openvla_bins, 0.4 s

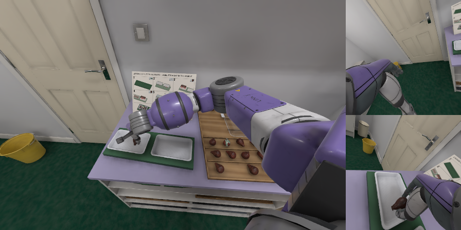R -180 118 584, 0 74 68, -59 -54 59, 19, tips 15 24 124, 15 70 125, 6 45 63, -10 43 56. L -546 212 34, 0 74 68, 57 56 -61, 96, tips 15 12 123, 21 -106 124, 4 -106 125, -13 -107 122. Base. Head -34 42. Camera 1360, 0 -74 -68

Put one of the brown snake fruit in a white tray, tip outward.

129 150 149 126 129 129 9 128 128 128 128 128 128 128 128 128 128 128 128 128 128 128 128 128 128 255 128 128 128 128 128 128 128 128 128 128 128 128 128 128 128 128 128
